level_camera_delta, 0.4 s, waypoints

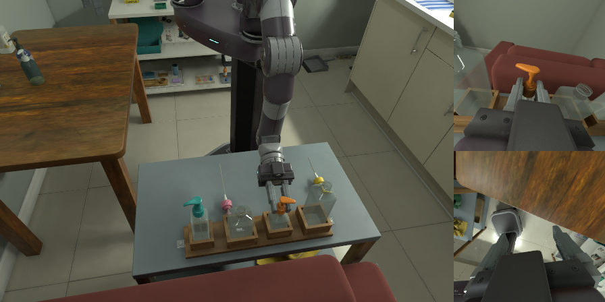R -508 419 1161, 0 100 0, -68 0 73, 94. L 148 667 433, 8 24 -97, -100 -1 -9, 27. Camera 789, 0 72 69, 100 0 0

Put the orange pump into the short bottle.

R500500501500500500500 L500505502493500500473
